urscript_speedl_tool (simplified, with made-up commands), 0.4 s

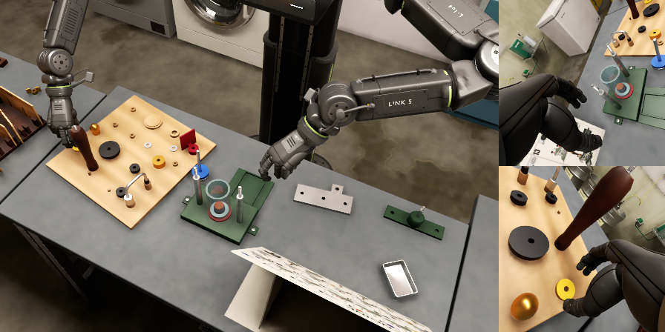R -457 928 773, 2 100 0, 4 0 -100, 44, tips 12 11 104, 20 68 105, 5 68 105, -9 34 56, -18 33 50. L 81 763 548, 0 100 0, 92 0 40, 50, tips 13 -8 104, 20 -71 105, 5 -71 105, -8 -34 56, -18 -33 50. Base. Camera 985, 2 81 59, 100 -2 0

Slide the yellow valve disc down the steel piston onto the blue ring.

right: speedl(in_tool([-0.003, 0.002, 0.006, 0.00, -0.01, 0.00]), a=5)
right: rq_move(116)
right: set_thumb([0.000, 0.000, 0.000])
right: set_index([0.000, 0.000, 0.000])
right: set_middle([0.000, 0.000, 0.000])
right: set_ring([0.000, 0.000, 0.000])
right: set_little([0.000, 0.000, 0.000])
left: speedl(in_tool([0.000, 0.000, 0.000, 0.00, 0.00, 0.00]), a=5)
left: rq_move(96)
left: set_thumb([0.000, 0.000, 0.000])
left: set_index([0.000, 0.000, 0.000])
left: set_middle([0.000, 0.000, 0.000])
left: set_ring([0.000, 0.000, 0.000])
left: set_little([0.000, 0.000, 0.000])
set_base([0.000, 0.000, 0.000])
